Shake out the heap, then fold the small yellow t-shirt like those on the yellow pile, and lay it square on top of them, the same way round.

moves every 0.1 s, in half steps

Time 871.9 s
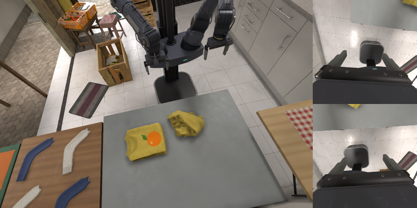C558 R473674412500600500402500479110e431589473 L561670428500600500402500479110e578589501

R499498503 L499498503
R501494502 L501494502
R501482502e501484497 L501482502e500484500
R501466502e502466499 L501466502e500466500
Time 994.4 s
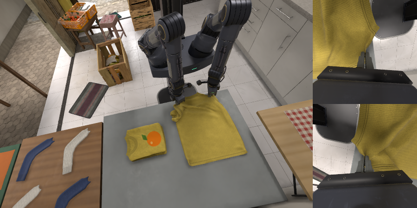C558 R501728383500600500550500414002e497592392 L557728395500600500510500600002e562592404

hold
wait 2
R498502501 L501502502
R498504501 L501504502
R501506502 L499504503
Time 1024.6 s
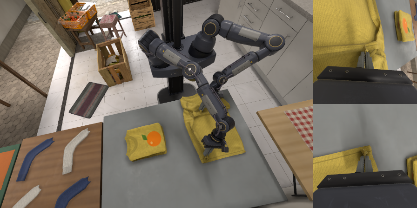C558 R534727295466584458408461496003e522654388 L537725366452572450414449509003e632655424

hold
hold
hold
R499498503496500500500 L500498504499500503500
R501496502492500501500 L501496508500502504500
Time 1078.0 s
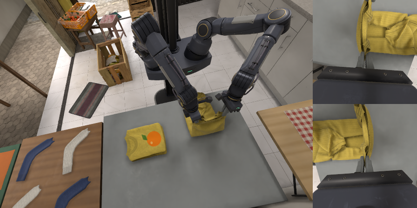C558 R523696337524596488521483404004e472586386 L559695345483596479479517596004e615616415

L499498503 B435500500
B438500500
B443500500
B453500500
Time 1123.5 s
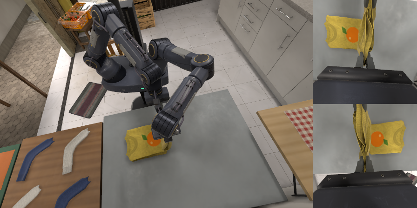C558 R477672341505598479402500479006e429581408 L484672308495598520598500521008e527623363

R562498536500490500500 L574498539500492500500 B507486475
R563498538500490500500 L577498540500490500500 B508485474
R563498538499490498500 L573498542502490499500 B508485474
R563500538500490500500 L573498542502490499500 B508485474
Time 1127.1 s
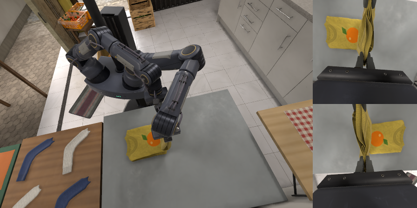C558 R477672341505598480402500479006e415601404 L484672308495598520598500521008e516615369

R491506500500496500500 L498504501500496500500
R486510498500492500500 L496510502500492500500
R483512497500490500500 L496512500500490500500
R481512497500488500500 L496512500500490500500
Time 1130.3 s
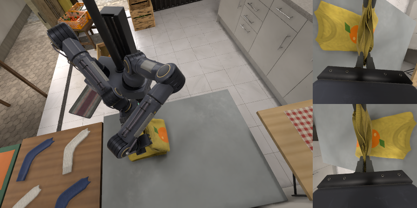C558 R452685335542590491411538474006e386585388 L461685303530591530589462526007e493612343

hold
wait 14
R495500502501500497500 L494500501501500497500
R490504502502502495500 L489502500502500495500
R484508498502502490500 L482506499504502489500
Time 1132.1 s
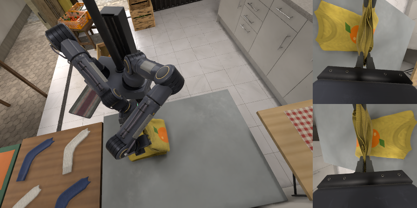C558 R451686335544590491412540474006e384585387 L460686303532590531588460526007e492612342

R481508497503502488500 L479508498503502488500e465502476
R479510498504502485500 L479510496502502486500e461498476
R482510499502502486500 L479510498502502486500e461500476
R482512499503502488500 L479512498503504488500e461504476
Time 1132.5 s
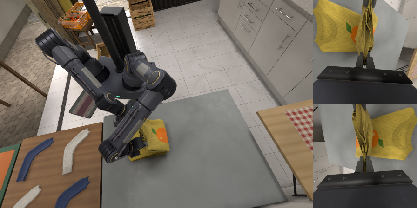C558 R447688334552585492416549476006e376585380 L456688302541585533584451523007e484613337

R482512499503502488500 L480512500503504488500e459504477
R482514499505502487500 L480510500503502488500e459506477
R482512499505502487500 L479512498502502486500e460508478
R482514499502502486500 L481514497502502486500e457510477
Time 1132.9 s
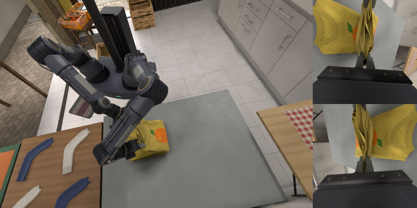C558 R444691333559581494420557479006e367589374 L452691301549581534580443521007e476613332

R482514499502502486500 L481512497503502488500e455510478
R482514499502502486500 L480512500505502487500e453512479
R484514498503502488500 L482514499502502486500e454512481
R485514500505502487500 L482516499502502486500e454516481
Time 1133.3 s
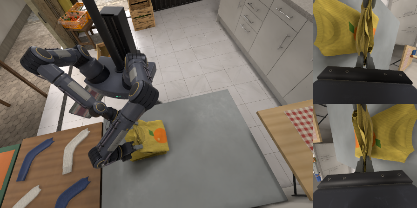C558 R440695332566575495426564482006e357594367 L448695300557575535574435518007e467615328

R485516500504502485500 L482514499503502488500e455516483
R484516498502502486500 L482516499505502487500e451516484
R484516498502502486500 L482514499502502486500e452516486
R485516500502502486500 L484516498502502486500e452520486
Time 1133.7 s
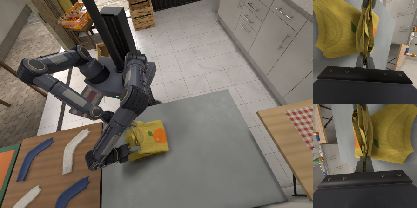C558 R437698332573568495432572484006e346602361 L445698299564568536568428516007e458618325

R486516502502502486500 L484516498502502486500e456520489
R487516499502502486500 L485516500502502486500e453522488
R487518499502500486500 L485518500502502486500e455522492
R488514499503500488500 L489514500502502490500e459520492
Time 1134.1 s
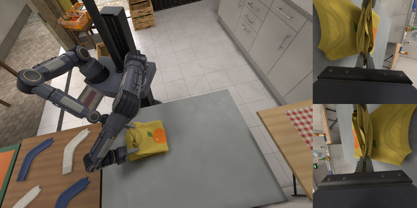C558 R435702331579561496439578486006e336613357 L442702299570561536561422514007e449622323

R491510500503500492500 L491510500503500492500e468514497
hold
hold
hold
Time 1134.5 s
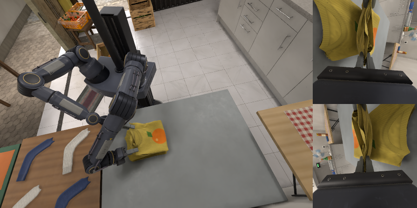C558 R434703331580559497441580487006e333617356 L441703299572559537559420513007e445624323

hold
R499498503499502498500
hold
hold
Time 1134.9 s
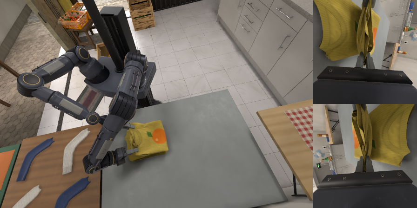C558 R434703331581559496441580487006e332617356 L441703299572559537559420513007e445624323

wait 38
R496498502 L496498502
R495498502 L494498501499500498500e483500501
R492498501501498497500 L492498501501500497500e475498502
R489498500 L489498500501500497500e472500501
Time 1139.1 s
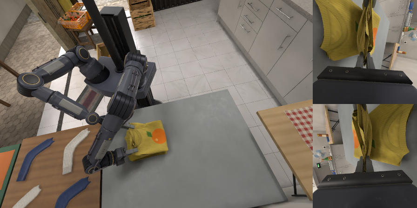C558 R433703331581559496441580487006e331617356 L441703298572559537558420513007e443623323

R488498499501500497500 L488496499501500497500e474502501
R488498499500502496500 L488496499500502496500e474504501
R489498500 L489496500e477502502
R489498500501500497500 L489498500501500497500e475502502
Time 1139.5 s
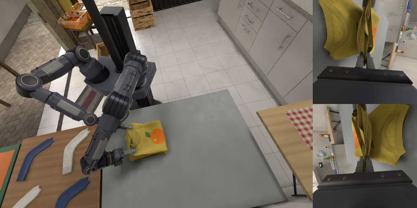C558 R431703331582557496443581488006e328619357 L438703298573557537557419512007e438623323

R491496500 L491498500e475502502
R493498499501500497500 L494498501501500497500e477502503
Le486502502
R499498503
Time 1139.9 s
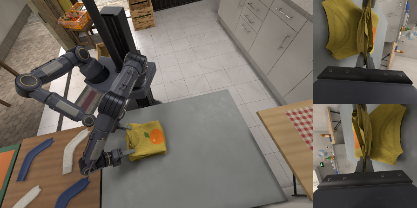C558 R430703330583556497444582488006e327619357 L437703297574556537556418512007e434623324

L499498503
hold
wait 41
R496502502 L498502501
R495506502499500498500 L496506502499500498500
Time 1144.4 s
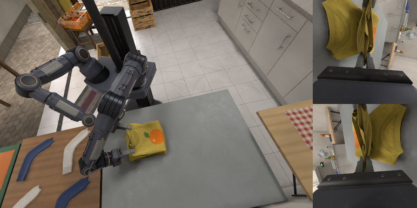C558 R429703330583556497444582488006e327619357 L437703297574556537556418512007e434623324

R492512501 L492512501
R491516500500500496500 L489514500500500496500
R491518500 L489516500
R491518500502500495500 L492518501500500496500
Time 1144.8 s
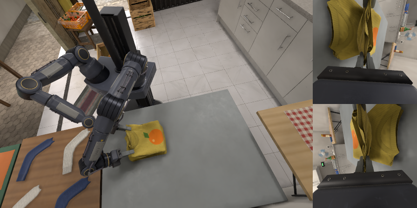C558 R428706330584554497446583488006e324624356 L435706297575554538554417512007e431627323

R491516500 L494518501500500496500e472522501
R494518501500500496500 L494518501e470520502
R494518501 L494516501501500497500
R494518501500500496500 L495518502501500497500
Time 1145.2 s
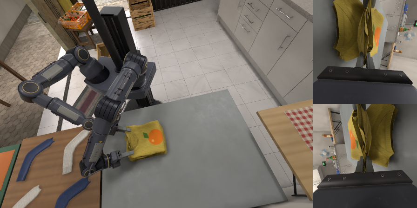C558 R426710329585552497448585488006e322629356 L434710297576553538552416512007e427630324

R496518502 L496518502500500496500
R496520502501500497500 L496518502
R496520502501500497500 L496518500501500497500
R496518502 L498520501501500497500
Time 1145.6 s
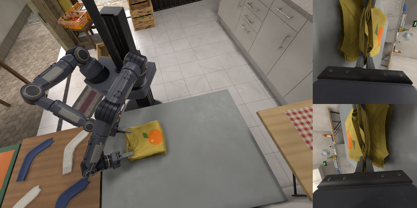C558 R425715329586551497449586489006e320634355 L433714297577551538551415511007e425635323

R496518502501500497500 L498520501
R498520501501500497500 L499518503501502497500
R498516501 L498516501
R499512503499500498500 L499512503501500497500
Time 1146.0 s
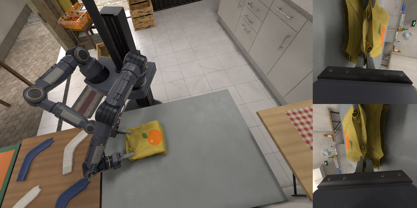C558 R425718329587549498451587489006e319639355 L432718296578549538549413510007e423640323

L499510503
R501506502
hold
hold
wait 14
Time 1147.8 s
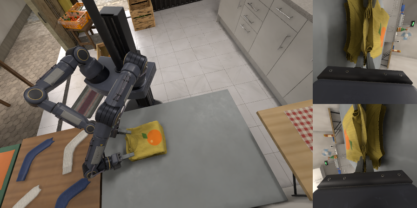C558 R425719329587548497452587489006e319640355 L432719296579548538548413510007e422641324

R502502504501500502513 L503502503499500503512
L503500503
R503500503
R503502503500500500500 L503500503500500500500
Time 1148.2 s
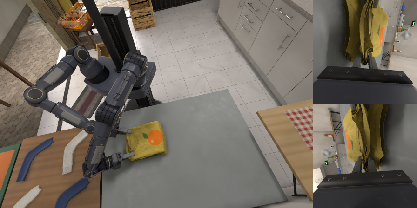C558 R425718329587548498452587489018e319639355 L432718296579549538549413511018e423640323

R499506503
hold
hold
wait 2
R496508502 L496506502
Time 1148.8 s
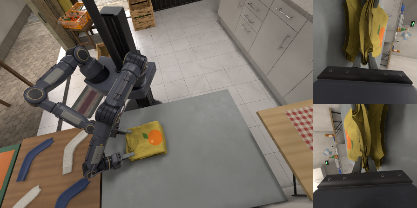C558 R425718329588548498452587489018e319640355 L432718296579548538548413511018e422641324

R491508500 L494506501
R484508498 L487506499
R477508497e496490502 L479506498
R472508495 L472506497
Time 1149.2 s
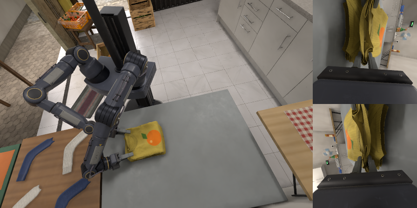C558 R423718329588547498453587489018e318639356 L430718296579548539547413511018e421642324

R472508495 L472506497
R470508496 L472506497
R467508495 L470506496
R464508494499500507500 L465506496498500505500
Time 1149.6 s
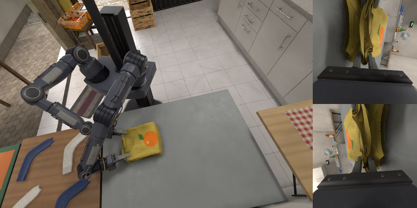C558 R418718328588547498453588489018e315638357 L425718295579547539547413511018e417646325

R462506493 L463504495
R464504494 L467502495
R470502496499500507500 L472500497501500506500
R477498497498500514500 L479496498498500514500
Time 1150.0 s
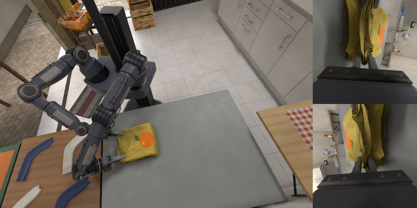C558 R412718326586550498450586489018e313635358 L419718294578550539550414511019e413650327

R481490497496502519500 L484490498495502522500
R488476499494502525500 L488476499494502527500
R491464500494500525500 L492462501495500524500
R494452501495498524500 L494452501495500524500
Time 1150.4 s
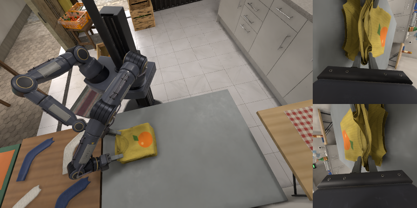C558 R409713326577563495437576486019e318621359 L416713293569563536563424513019e418637325

R492448501495500524500 L492446501495500524500
R496452502496500519500 L494450501496498519500
R496464502497500512500 L496464502497498512500
R498480501499500507500 L498480501499500507500
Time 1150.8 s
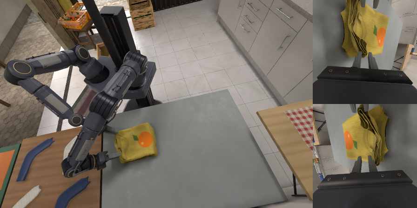C558 R408704325569572493428568484019e327604363 L415704293560572534572433516019e424624325

R499494503
L501498502
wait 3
R501500502
R503500501
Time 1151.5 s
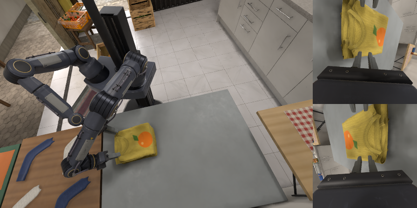C558 R408704326569573494428567484019e328603364 L415703293560572534573433515019e425623325

hold
R501500502
hold
hold
R496504500500500500503 L496504502499500498503
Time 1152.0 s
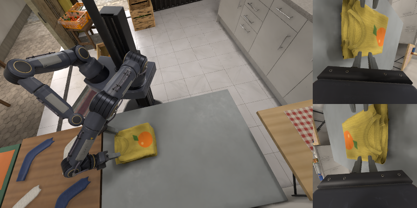C558 R408704325569573494428567484019e328603364 L415704293560572534572433515019e425623325

R491508500499500498507 L491508500499500498507
R484514498500500496500 L485514496501500497500
R479518498500500496506 L482518493500500496512
R477522497500500496500 L480522494500500496500
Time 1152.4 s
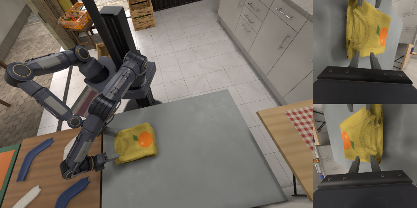C558 R405707325570571494429569485032e325606363 L412707291562571535571431515031e421628325

R479522498500500496500 L481520496500500496503
R484516498 L483516497
R488512499501500497500 L488512499501500497500
R494506501 L496506500
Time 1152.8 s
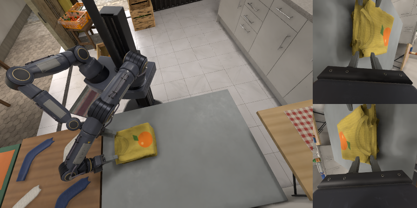C558 R402711324572569494431571485032e320611362 L409710290563569535569429515034e416636326

R496502502500500500503
L501498502
hold
hold
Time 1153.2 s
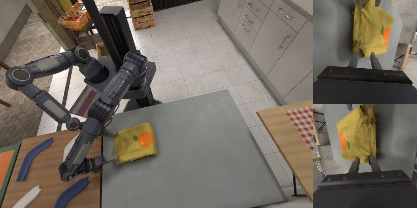C558 R401711324572569494431571485034e320611362 L409711290563569535569429515034e416637326

hold
hold
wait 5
R506490504500500504497 L509490505498500505497
R514480507498500510493 L516480506498500510493
